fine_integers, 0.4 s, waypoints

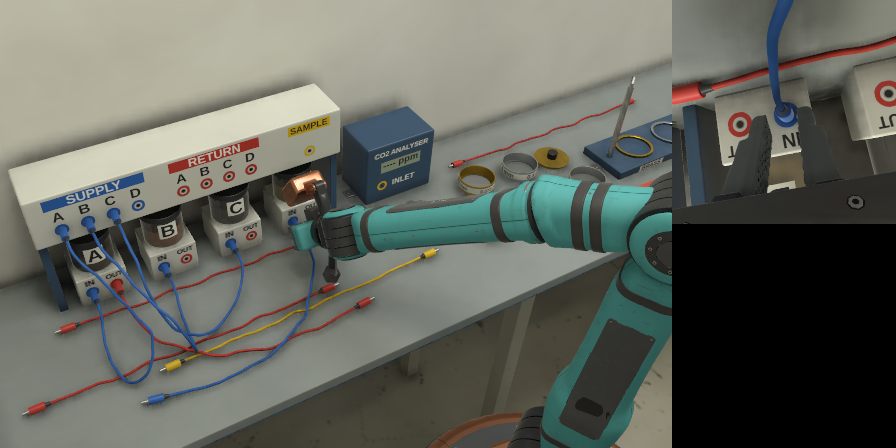R 584 287 54, 80 11 -59, -13 99 0, 21. Camera -466 633 1056, 69 -27 -67, -36 -93 1
58375,28744,5366,-1476,22035,747,2120

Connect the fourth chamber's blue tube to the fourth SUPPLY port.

47407,38557,7189,-6784,22644,2832,2120
